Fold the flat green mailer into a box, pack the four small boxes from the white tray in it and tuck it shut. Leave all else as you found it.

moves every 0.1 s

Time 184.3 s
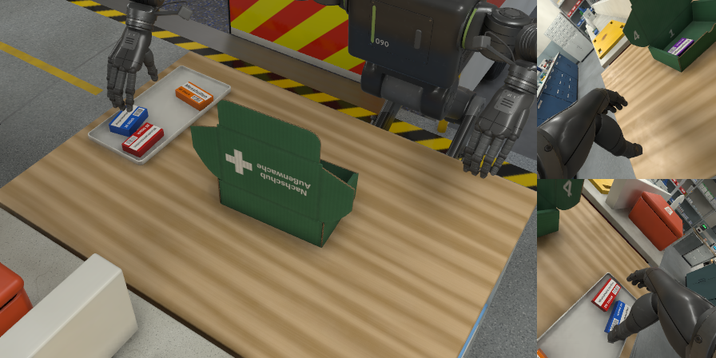C546 R425710525500600500461500408096t515487623i521605624m504606625r487606622l473601604e458683619 L601701461501600499564500576081t514501624i521405625m504405625r488405622l472405607e689682485

R469498519
R487497509
hold
hold
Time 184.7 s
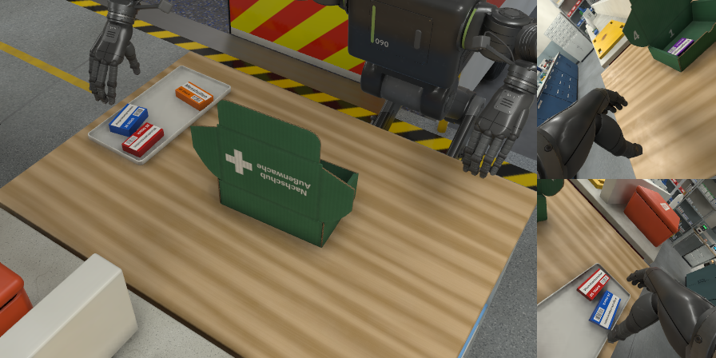C546 R417710530500600500462500408096t515487623i521605624m504606625r487606622l473601604e458683620 L601701461501600499564500576081t514501624i521405625m504405625r488405622l472405607e689682485

hold
hold
hold
R502499500
hold
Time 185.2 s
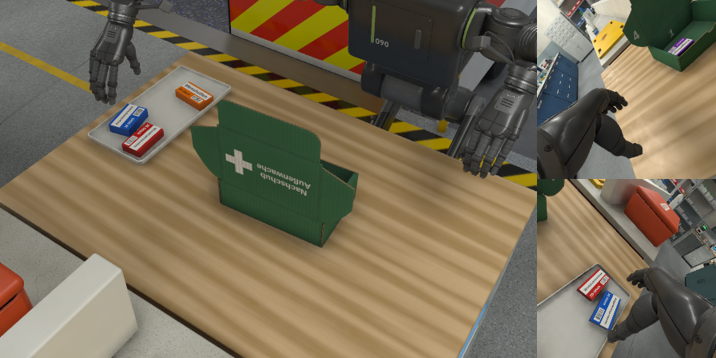C546 R417710530500600500462500408096t515487623i521605624m504606625r487606622l473601604e458683620 L601701461501600499564500576081t514501624i521405625m504405625r488405622l472405607e689682484

hold
R500499500
hold
hold
hold
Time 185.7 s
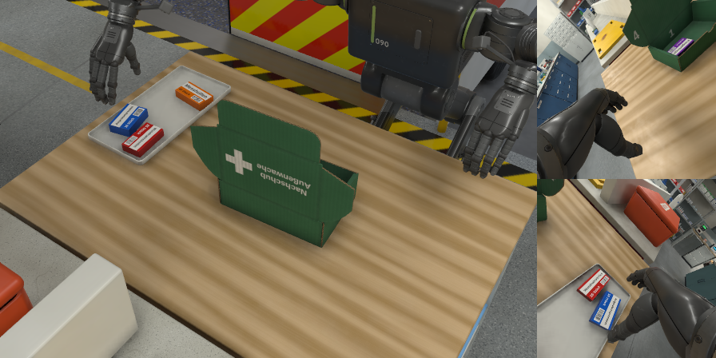C546 R417710529500600500462500408096t515487623i521605624m504606625r487606622l473601604e458683619 L601701461501600499564500576081t514501624i521405625m504405625r488405622l472405607e689682484

R500520500500499500500
R500542499
R500555500
R500548500500499500500
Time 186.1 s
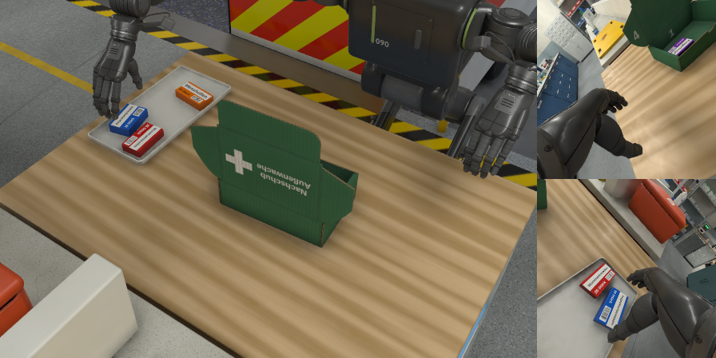C546 R417722529500600500462500407096t515487623i521605624m504606625r487606622l473601604e458687621 L601701461501600499564500576081t514501624i521405625m504405625r488405622l472405607e689682485

R500532500
R501519500
R501507500
hold
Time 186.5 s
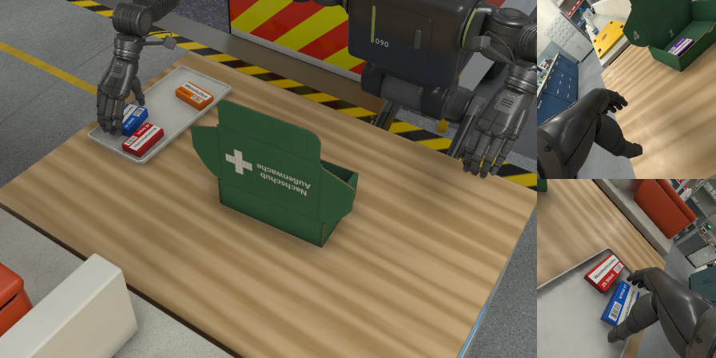C546 R417732529500600500463500407096t515487623i521605624m504606625r487606622l473601604e458689622 L601701461501600499564500576081t514501624i521405625m504405625r488405622l472405607e689682485

hold
hold
R500498500500501500500t500510501i500491501m500495500r500496500l500495503
Ri500490501
Rt500509501i500491501m500495500r500496500
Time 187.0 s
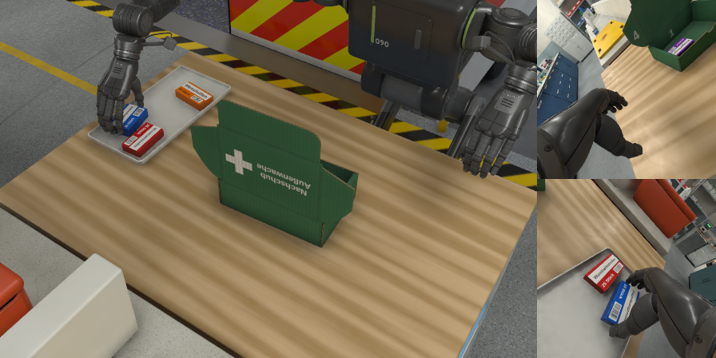C546 R417732529500600500462500407088t515496624i521596625m504602625r487602622l473597606e458689622 L601701461501600499564500576081t514501624i521405625m504405625r488405622l472405607e689682485

Rt500507500i500493500m500494500r500496500l500497501
Rt500507500i500493500r500496500
Rt500502500i500499500m500495500r500496500
Rm500495501r500496500l500495502
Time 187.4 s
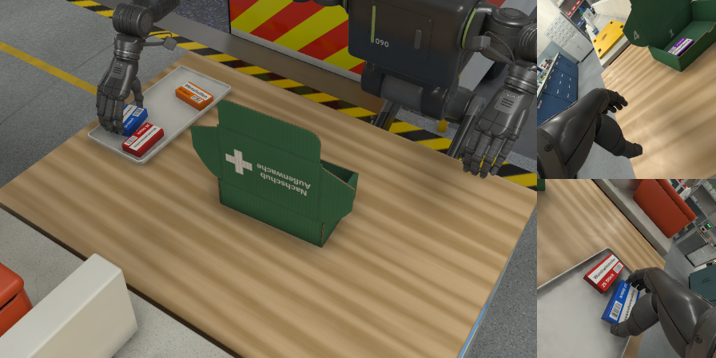C546 R417732529500600500462500407082t515499624i521595625m504596625r487598622l473594607e458689622 L601701461501600499564500576081t514501624i521405625m504405625r488405622l472405607e689682484

Rm500495501r500496500l500489502
Rt500506501i500495501m500499500r500493500l500497502
R501499501t500513501i500493501r500493500
Rt500518501i500491501m500499500r500499500
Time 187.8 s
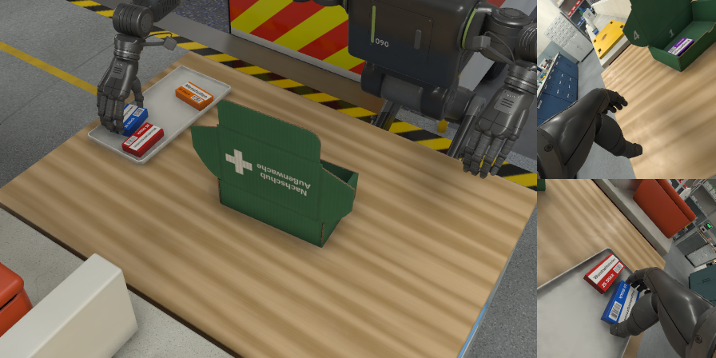C546 R417732529500600500463500407081t515499624i521594625m504595625r487593622l473590609e458689622 L601701461501600499564500576081t514501624i521405625m504405625r488405622l472405607e689682484

Rt500518501m500498500r500499500
Rm500497500
R503489499
R508473495i499491501
R520465487500500501500e499488495
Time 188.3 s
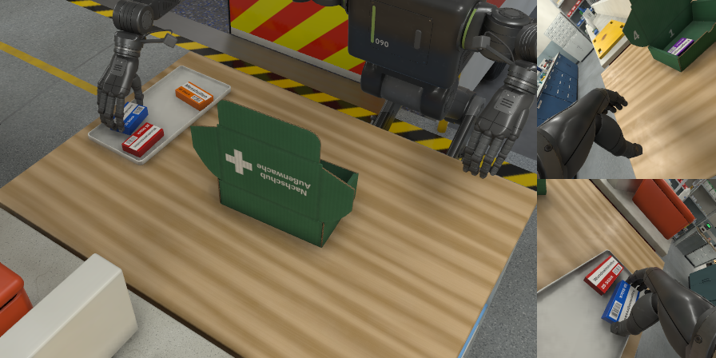C546 R418728528500600500462500407079t515500624i521594625m504595625r487595622l473590609e458689621 L601701461501600499564500576081t514501624i521405625m504405625r488405622l472405607e689682484

R535472478501501502500
R547480472501501502500
R552483470501502502500
R551481472501502502500
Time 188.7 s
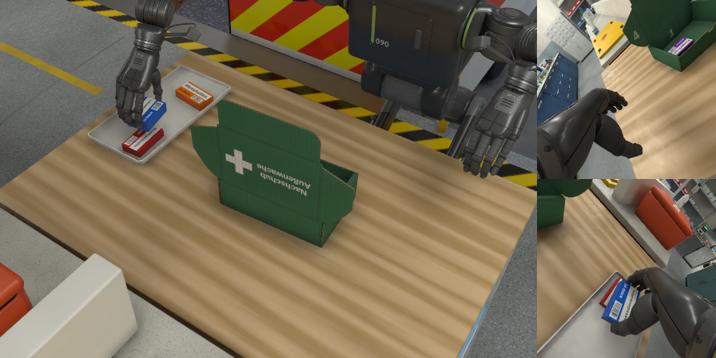C546 R433720519498600501461500408079t515501624i521594625m504595625r487595622l473590609e457685616 L601701461501600499564500576081t514501624i521405625m504405625r488405622l472405607e689682485

R552479474501502502500
R552478476501502502500e498488473
R552477477e500485469 Le501500500
R551476478501502501500
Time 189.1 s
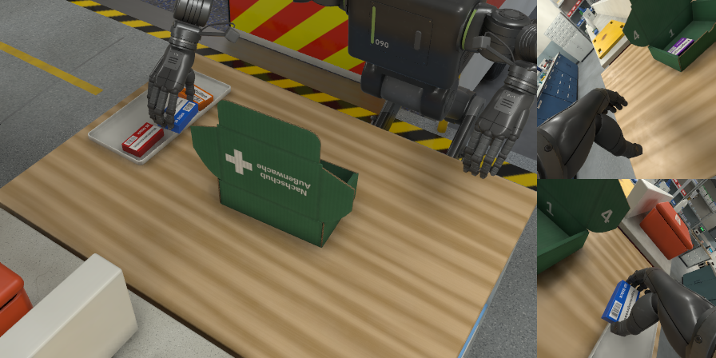C546 R453712509495600503459500409079t515501624i521594625m504595625r487595622l473590609e456681606 L601701461501600499564500576081t514501624i521405625m504405625r488405622l472405607e689683484

R551475478
R552478478501502500500
R552478476500502500500t499515501i500490501r501497500
R552481475500502500500e510483457
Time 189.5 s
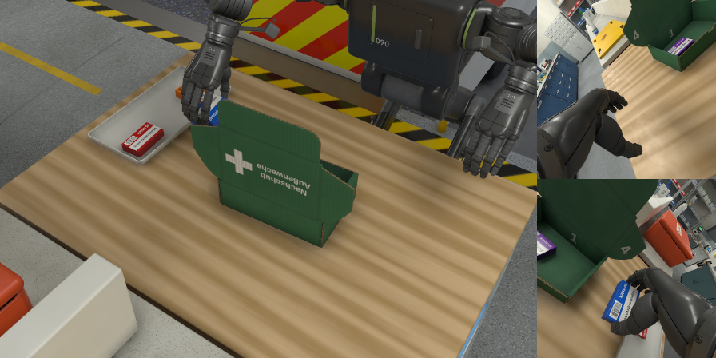C546 R473703500495600503456501410079t515500624i521594625m504595625r487595622l473590609e458676591 L601701461501600499564500576081t514501624i521405625m504405625r488405622l472405607e689682485

R551484473499502499500e514482455
R551488471499502499500e517483454
R550492469499502499500
R549498466499502498500
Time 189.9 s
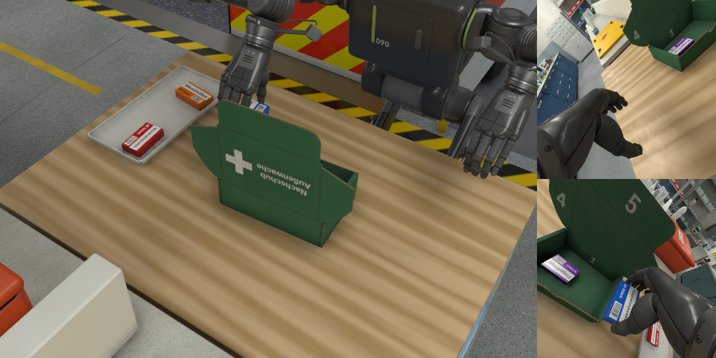C546 R492698488495600503454500411079t515500625i521594625m504595625r488594621l473590609e464670574 L601701461501600499564500576081t514501624i521405625m504405625r488405622l472405607e689682484

R546503464499502498500
R543509462498502498500
R541513461498502498500e530500457
R539517461498502498500
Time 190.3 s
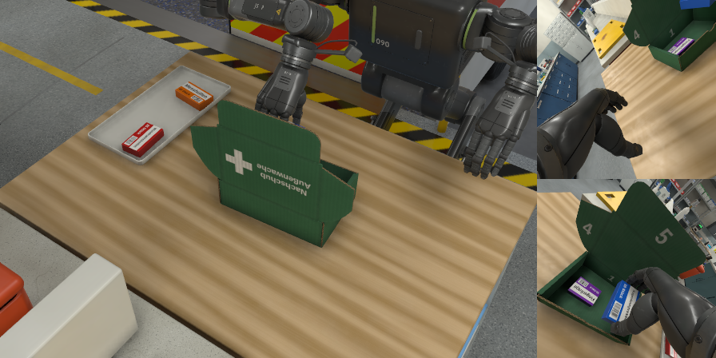C546 R509702473498600502451500413079t515500625i521594625m504595625r488594621l473590609e474669556 L601701461501600500564500576081t514501624i521405625m504405625r488405622l472405607e689682484

R537519460498502498500
R528517468
R515509483
hold
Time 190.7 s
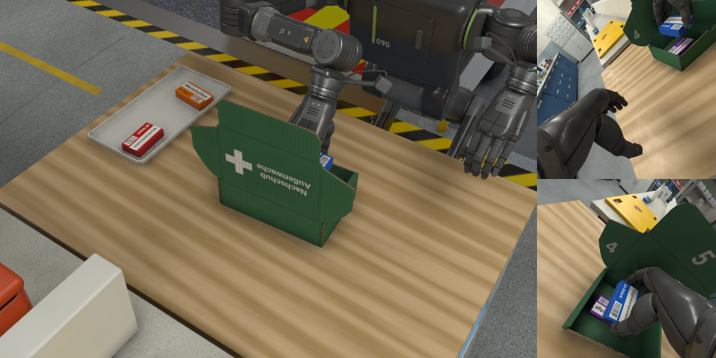C546 R521708460500600501450500414079t515500625i521594625m504595625r488594621l473590609e485672544 L601701460501600500564500576081t514501624i521405625m504405625r488405622l472405607e689682484

hold
hold
R499499501
hold
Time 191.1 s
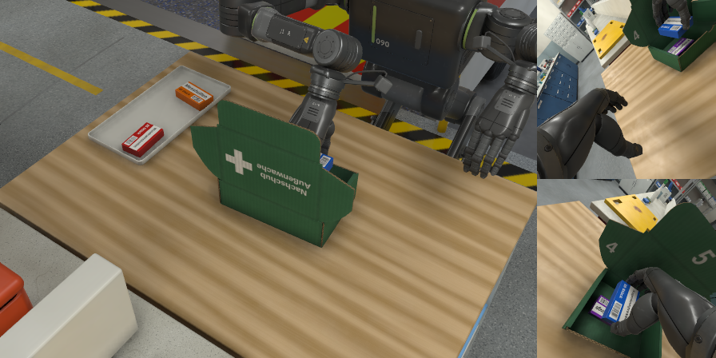C546 R521708460500600500450500414079t514500625i521594625m504595625r488594621l473590609e485672544 L601701461501600499565500576081t514501624i521405625m504405625r488405622l472405607e689682484

hold
R499499501t501515500i500491500r499497501
hold
hold
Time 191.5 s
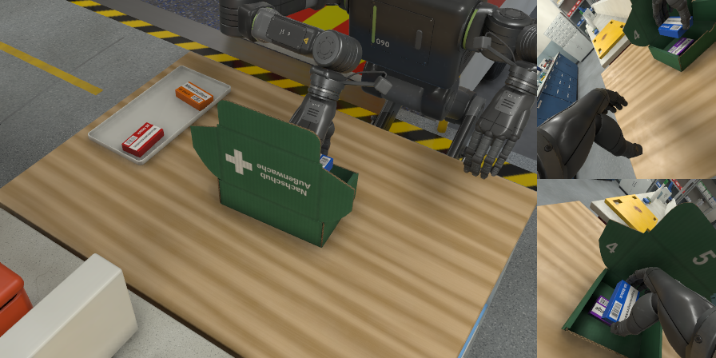C546 R520708460500600500450500414079t515500624i521594625m504595625r487594622l473590609e485672544 L601701461501600500564500576081t514501624i521405625m504405625r488405622l472405607e689682484

hold
Ri500491501r500498500
R499502502
R499521502
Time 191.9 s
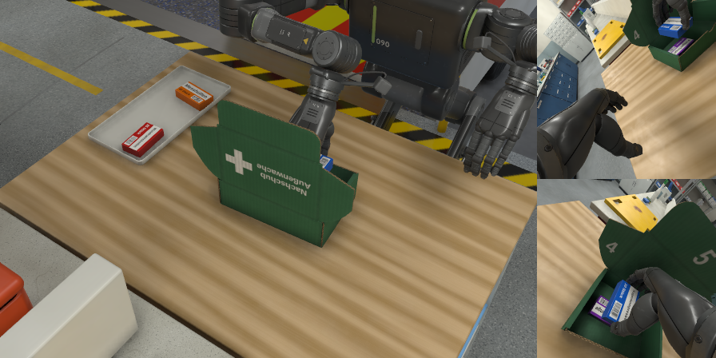C546 R520709460500600500450500414079t515500624i521594625m504595625r487595622l473590609e484672544 L601701461501600499564500576081t514501624i521405625m504405625r488405622l472405607e689682484

R499542502e496520500
R500548501
R500536501
R500519501
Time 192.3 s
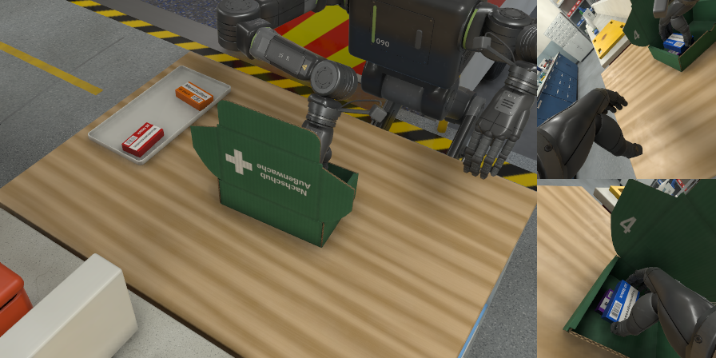C546 R520725460500600500450500414079t515501624i521594625m504595625r487595622l473590609e483680544 L601701461501600500564500576081t514501624i521405625m504405625r488405622l472405607e689682484

R500506502
hold
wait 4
R500498502t499515500r501498500
hold
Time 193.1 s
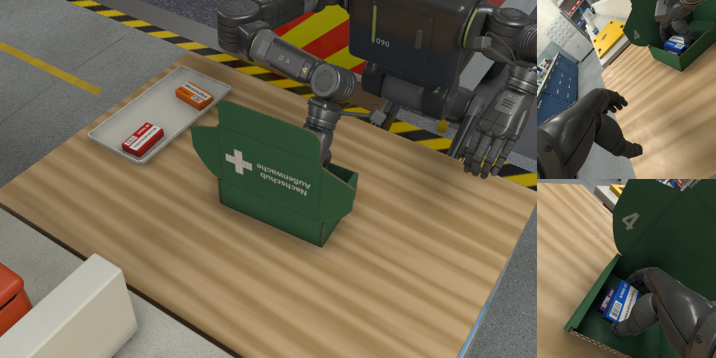C546 R520726460500600500450500414079t515501624i521594625m504595625r487595622l473590609e483681545 L601701461501600500564500576081t514501624i521405625m504405625r488405622l472405607e689682484

hold
hold
R499499501500501500500t500507501i500495501m500498500r500498500
Rt501500500i499500500m500499500r499500500
